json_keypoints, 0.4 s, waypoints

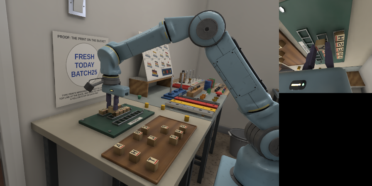R 594 177 66, -1 0 -100, 100 0 -1, 23. Camera 171 663 291, 50 -83 -25, -84 -53 8
{"arm": {"points": [594.3, 177.1, 185.6, 572.0, 177.0, 65.7, 615.2, 176.9, 65.4]}}

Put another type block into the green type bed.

{"arm": {"points": [595.1, 176.7, 177.2, 574.4, 176.7, 57.2, 615.6, 176.4, 57.2]}}
